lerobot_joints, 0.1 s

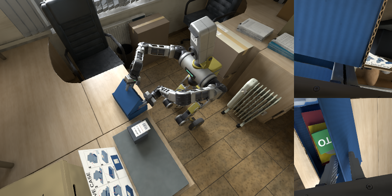R joints 98 35 -78 93 75 -90 -38, 557 -146 925, 47 3 -88, 88 7 47, 24. L joints 109 -4 -129 103 27 -92 135, 541 -10 854, 98 10 -14, -11 99 -3, 2. Torso joints 233. Base. Camera 717 485 1806, -23 -47 -85, -87 49 -4
{"right_j1.pos": 98.0, "right_j2.pos": 35.3, "right_j3.pos": -77.9, "right_j4.pos": 92.6, "right_j5.pos": 75.0, "right_j6.pos": -89.6, "right_j7.pos": -38.3, "right_grip.pos": 22, "left_j1.pos": 109.2, "left_j2.pos": -3.9, "left_j3.pos": -128.9, "left_j4.pos": 102.9, "left_j5.pos": 27.2, "left_j6.pos": -92.3, "left_j7.pos": 134.8, "left_grip.pos": 2, "t1.pos": 232.9, "forward.pos": 0.0, "left.pos": 0.0, "turn_left.pos": 0.0}

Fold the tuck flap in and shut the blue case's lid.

{"right_j1.pos": 98.0, "right_j2.pos": 35.2, "right_j3.pos": -77.9, "right_j4.pos": 92.4, "right_j5.pos": 74.8, "right_j6.pos": -89.3, "right_j7.pos": -38.2, "right_grip.pos": 22, "left_j1.pos": 109.0, "left_j2.pos": -3.7, "left_j3.pos": -129.0, "left_j4.pos": 103.2, "left_j5.pos": 26.5, "left_j6.pos": -92.1, "left_j7.pos": 135.5, "left_grip.pos": 22, "t1.pos": 232.9, "forward.pos": -0.1, "left.pos": 0.0, "turn_left.pos": 0.0}
